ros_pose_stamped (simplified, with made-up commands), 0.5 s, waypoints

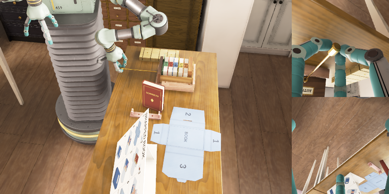R 378 -60 348, 0 0 -100, 0 100 0, 142, tips 0 -82 147, 71 41 147, -71 41 147. L 289 281 56, -13 32 -94, -64 -75 -16, 8, tips 0 6 145, 21 -11 146, -4 -3 145. Base. Camera 1534 363 1098, -69 3 -72, 4 100 0
right_pose: {position: {x: 0.3779, y: -0.0597, z: 0.3484}, orientation: {x: 0.000, y: -1.000, z: 0.001, w: 0.001}}
right_gripper: {position: 0.1421}
right_thumb: {thumb_x: 0.0000, thumb_y: -0.0818, thumb_z: 0.1467}
right_index: {index_x: 0.0707, index_y: 0.0408, index_z: 0.1467}
right_middle: {middle_x: -0.0707, middle_y: 0.0408, middle_z: 0.1467}
left_pose: {position: {x: 0.2887, y: 0.2808, z: 0.0563}, orientation: {x: -0.927, y: 0.330, z: 0.119, w: 0.130}}
left_gripper: {position: 0.0075}
left_thumb: {thumb_x: 0.0000, thumb_y: 0.0065, thumb_z: 0.1446}
left_index: {index_x: 0.0208, index_y: -0.0110, index_z: 0.1456}
left_middle: {middle_x: -0.0045, middle_y: -0.0027, middle_z: 0.1450}
base: {forward: 0.0000, left: 0.0000, turn_left: 0.000}

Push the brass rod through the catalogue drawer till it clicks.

right_pose: {position: {x: 0.3779, y: -0.0595, z: 0.3484}, orientation: {x: 0.000, y: -1.000, z: 0.001, w: 0.001}}
left_pose: {position: {x: 0.3056, y: 0.3710, z: 0.0571}, orientation: {x: -0.927, y: 0.330, z: 0.121, w: 0.131}}
left_gripper: {position: 0.0124}
left_thumb: {thumb_x: 0.0000, thumb_y: -0.0127, thumb_z: 0.1323}
left_index: {index_x: -0.0066, index_y: 0.0042, index_z: 0.1289}
left_middle: {middle_x: 0.0197, middle_y: 0.0114, middle_z: 0.1237}
base: {forward: 0.0001, left: 0.0000, turn_left: 0.000}
